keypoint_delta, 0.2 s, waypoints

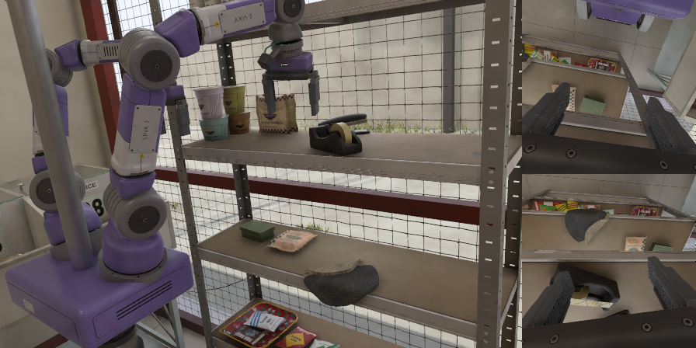R 61 118 986, 2 98 22, -91 -7 40, 94. L -268 167 1191, 0 100 0, -78 0 62, 94. Camera 1345, -3 26 97, 99 11 0

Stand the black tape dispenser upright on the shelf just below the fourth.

R542494490503494541492492511 L500500500
